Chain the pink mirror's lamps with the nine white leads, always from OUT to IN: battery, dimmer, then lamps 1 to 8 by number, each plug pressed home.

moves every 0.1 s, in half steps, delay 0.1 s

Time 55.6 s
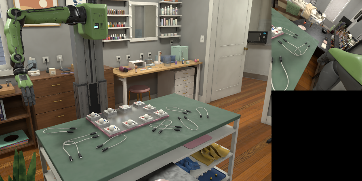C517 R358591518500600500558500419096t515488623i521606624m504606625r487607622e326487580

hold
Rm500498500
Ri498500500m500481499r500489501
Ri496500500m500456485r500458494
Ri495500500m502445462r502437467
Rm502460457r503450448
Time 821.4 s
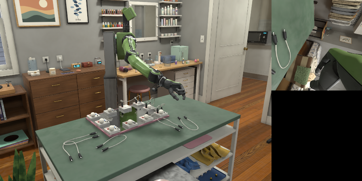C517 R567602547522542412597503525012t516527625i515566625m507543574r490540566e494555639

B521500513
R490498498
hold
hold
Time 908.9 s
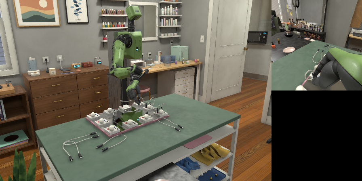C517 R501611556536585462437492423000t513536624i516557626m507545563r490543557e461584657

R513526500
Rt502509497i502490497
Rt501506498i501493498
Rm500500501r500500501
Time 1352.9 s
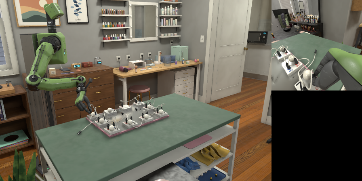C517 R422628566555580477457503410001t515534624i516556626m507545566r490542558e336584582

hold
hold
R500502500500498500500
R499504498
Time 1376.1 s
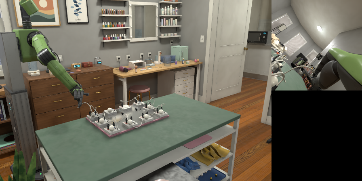C517 R413611555516558420533421449000t513536624i516559626m507544566r490542558e362544581

R532472533511494460500
R537476535513496463500
R537480535516496463500
R539484538520498465500
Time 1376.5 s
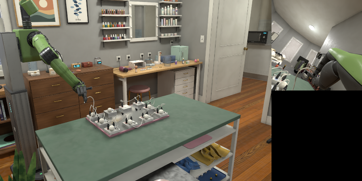C517 R421606562535558426512419443000t513536624i516559626m507544566r490542558e365542583

R540488539522500467500t501508498i501492497
R543492540524502470500
R545494538525504471500t502509498i502491497m500500499
R547496534528508474500t502510497i502490497m500500498r500501499
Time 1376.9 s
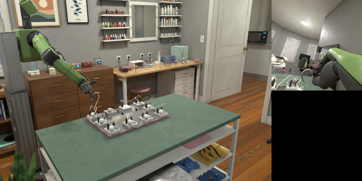C517 R430604570548559435494429430000t513536624i516558626m507545566r490542558e367545584

R545500533528512474500t502511496i502489496
R543502527528514477500t502513496i501488496m500500498r500501498
R539504522526516478500i502486495
R524504514517510486500t502513496
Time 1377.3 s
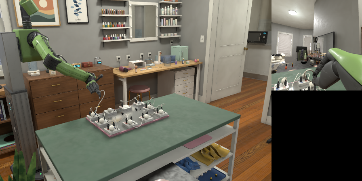C517 R440604576553563443476446419000t513537624i516558626m507545563r490543556e367552588

R508502506506504495500
Rt502511496i501488496
Rt502507498i501492498
Rt502506498i501494498m500500501r500500501
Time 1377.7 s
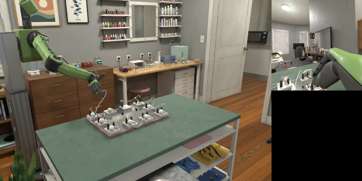C517 R442604577554563444471452417000t513537624i516558626m507545563r490543556e368556590

Rm500500502r500499502
Ri501493498
R500492500e500494500
R500482500e500484500
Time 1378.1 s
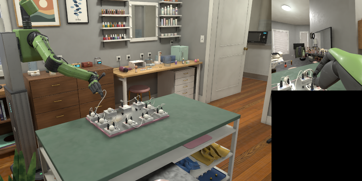C517 R442604577554563444471452417000t514537624i516559626m507545565r490542558e368556590

R500480500e500480500
R498488501e500488500
hold
hold
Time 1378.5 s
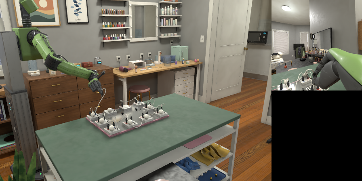C517 R442601577554563444471451417000t514537624i516559626m507545565r490542558e368553590

hold
hold
R511510504511508494500
R523522509522516489500
R530530514528520487500
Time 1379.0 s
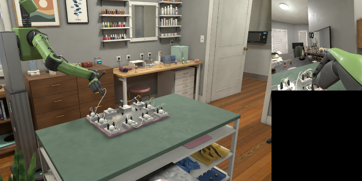C517 R443603578553564445467456416000t514537624i516559626m507545565r490542558e368554590

R530528517525520487500t502508498i501492497
R527528520525520487500t502509498i501490497
R523526522524522488500t502510497i502489496m500500499r500501499
R522526523525524490500t502512496i502488496
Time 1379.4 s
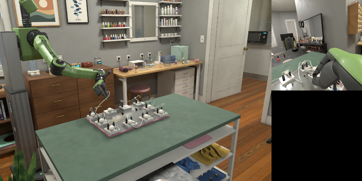C517 R449609581552569450451476416000t514537624i516558626m507545565r490542558e371564599

R521524522524526491500t502513496i502487496m500500498r500501498
R518524522521526491500i502486495
R515522524521526491500
R510520525516524492500
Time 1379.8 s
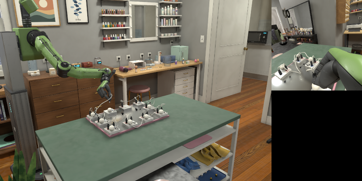C517 R453614586547574452435492424000t514537624i516558626m507545563r490543556e376569609

R506516523513520494500t502509497i501491497
R504510515509512498500t501506498i500494498m499500501r500500501
R502502506r500499502
Rm500500502
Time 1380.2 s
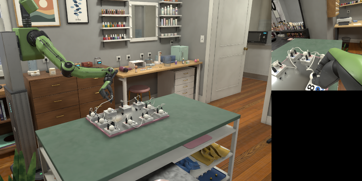C517 R454617590544576453426501432000t514537624i516559626m506545563r490543556e381571617

hold
hold
hold
hold
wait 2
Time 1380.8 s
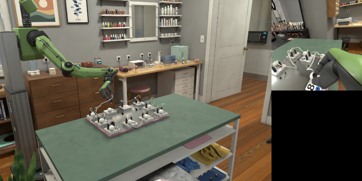C517 R454617590544576453427501432000t514537624i516559626m507545565r490542558e381571618

R500498500
hold
hold
hold
hold
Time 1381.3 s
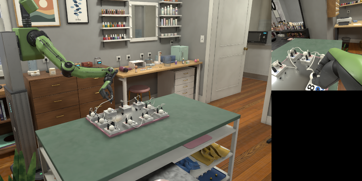C517 R454617590544576453427501432000t514537624i516559626m507545565r490542558e381570618

hold
R498520501503498500500
R498540501504496499500
R498546501504490499500
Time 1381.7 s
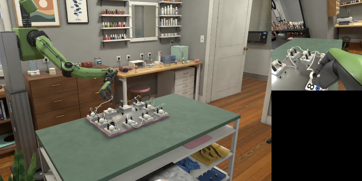C517 R454620590544577454427501432000t514537624i516559626m507545565r490542558e381571618

R499538498503486500500m500500501r500500501
R499528498501486502500
R497520500500490500500
R498510501
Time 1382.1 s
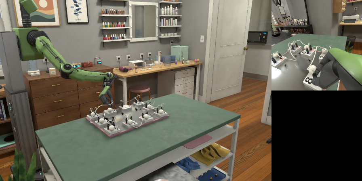C517 R454627590548577459433502426000t514537624i516559626m507545566r490542558e378573618

R501504502502498499500
R501500502
hold
hold
hold
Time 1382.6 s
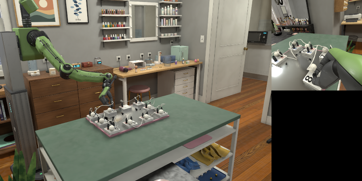C517 R454628590549577460434502425000t514537624i516559626m507545566r490542559e378574617

R497502500
R497504500500498500500
R499506498500496500500
R500504500
R500504500500498500500
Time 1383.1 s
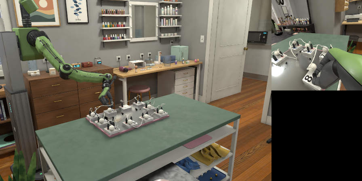C517 R454629590550577460435502424000t514537624i516559626m507545566r490542559e377574617

hold
hold
Rt500508498i501492498
Rt500509497i501491497r500500499
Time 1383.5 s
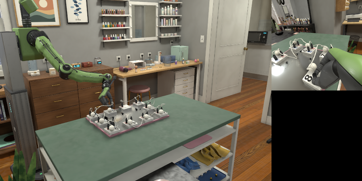C517 R454629590550577461436502423000t514537624i516559626m507545566r490542559e377574617

Rt501511496i502489496m500500499
R500504500500498500500t501513496i502487496m500500498r500501498
Rt501514495i502486495
R500506500500496500500t501513496i502487496m500500498
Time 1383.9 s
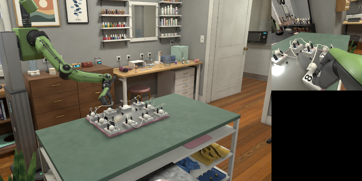C517 R454629590550577461436502423000t514537624i516558626m507545564r490543557e377575617

Rt501514495i502486495r500500499
R502506499
hold
hold
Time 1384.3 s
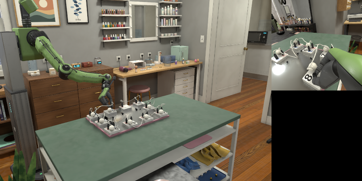C517 R454629590551577462437502422000t514537624i516558626m507545563r490543556e376575616

hold
R499506498t502515495i503484494
R499508498501498502500
hold
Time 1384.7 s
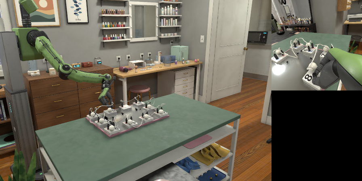C517 R454629590551577461437502422000t514537624i516558626m507545563r490543556e376575616

R500508497t501516494
R500508497500498500500
hold
hold
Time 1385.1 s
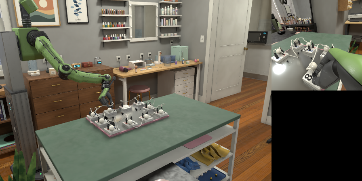C517 R454630590551577462439502421000t514537624i517558626m507545563r490543556e376575616

hold
R500508497t501518493i502482493
R500510497501498502500
hold
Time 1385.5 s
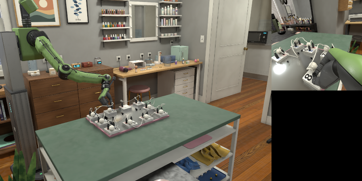C517 R454630590551577462439502421000t514538624i516558626m507545563r490543556e376575616

R499512498
hold
hold
hold
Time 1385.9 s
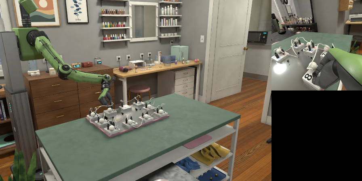C517 R454630590552577463439502421000t514538624i516558626m507545563r490543556e376575616

R500512497501498502500t501520492i504479491
R500514497501496502500t501521492
R500516497
R499516496501496502500
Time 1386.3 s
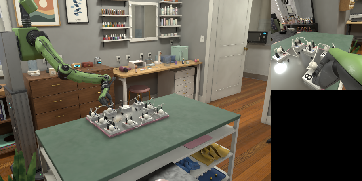C517 R454630590552577463440502420000t514538624i516558626m507545563r490543556e375575616

hold
R500512497
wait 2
R500506497
R502502499500500500500t501516494i503484494
Rt500505498i501494498
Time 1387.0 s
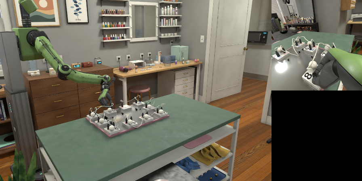C517 R454631590552577464441502419000t514538624i516558626m507545563r490543556e375575615

Rt500499500i499500500
Rt500498500i499502500
Rt500497500i499503500
R502500499t500496500i499504499
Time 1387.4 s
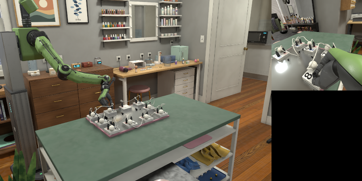C517 R454631590553577464441502419001t514536624i516560626m507545563r490543556e375575615

Rt501493500i499506499m500501503r500498504
Ri499504500m500499504r500499505
Ri500502500m499499508r500499505
Rm499500505r500499506
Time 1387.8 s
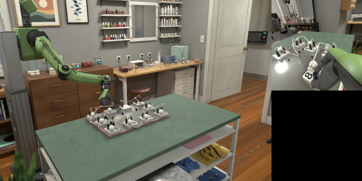C517 R454632590552577464441502419011t514529624i515566625m507545565r490542559e375575615

R497498500m500501504
R493488504498500501500m500500502r500499504
R485476510496502501500m500500502
R474464519493502501500m500500502
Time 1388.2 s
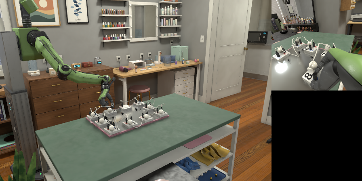C517 R454631590552577463441501419012t514528624i515566625m506544571r490540565e375575615

R465456524490502500500m500500502
R462448526489502499500
R467446522489500499500t501495500i500505500
R482454512488488502500t501490500i500509500m500500501
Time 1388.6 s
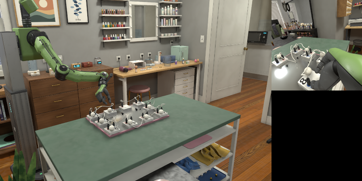C517 R448622594552574457440496420012t514528624i515566625m506544573r490540566e372575610

R498464504490474503500
R507470502488466505500
R507472505489464506500
R505468509488466505500
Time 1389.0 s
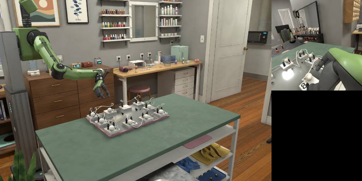C517 R446614596557572459453488413025t515519624i515574625m506544574r490540566e369570603

R502464512487466503500
R499462514485466504500
R496462517484466506500
R491462520482468507500
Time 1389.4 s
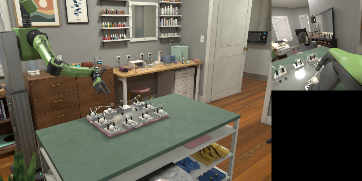C517 R447607599563570467476478406026t515518624i515575625m506544574r490540566e367562595

R488462523481470508500
R481458524478472508500
R478454523477474506500
R474452525474476506500
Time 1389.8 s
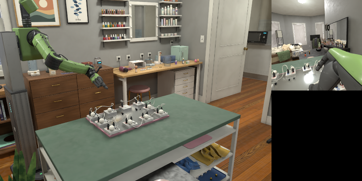C517 R445599603567569471498463407026t515518624i515575625m506544574r490540566e369550589

R472454523473478505500
R474464522476482502500
R481474518481488503500
R490484510
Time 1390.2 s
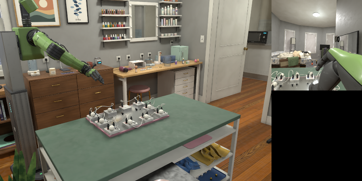C517 R439590608569566470514447416026t515518624i515575625m506544574r490540566e374535588

hold
hold
R500500500499500498500
hold
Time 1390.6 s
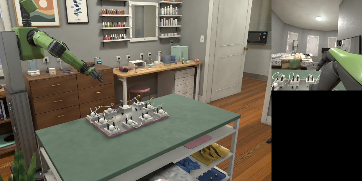C517 R438588609569565469516444419026t515518624i515575625m506544574r490540566e376533589

hold
R500500500
hold
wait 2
R500502500
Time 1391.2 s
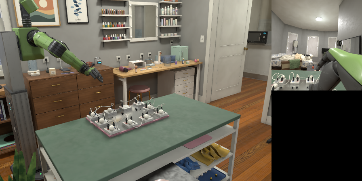C517 R438588609570564469516443419026t515518624i515575625m506544574r490540566e376533589

hold
hold
hold
hold
hold
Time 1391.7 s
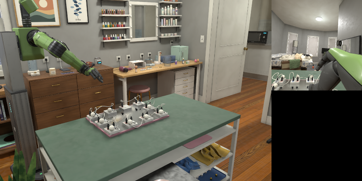C517 R438588609570565469516444419026t515518624i515575625m506544574r490540566e376533589

hold
hold
hold
hold
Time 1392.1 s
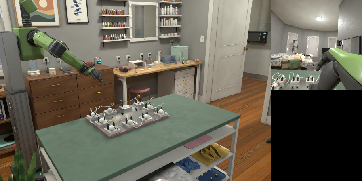C517 R438588609570565469516444419026t515518624i515575625m506544574r490540566e376533589

done
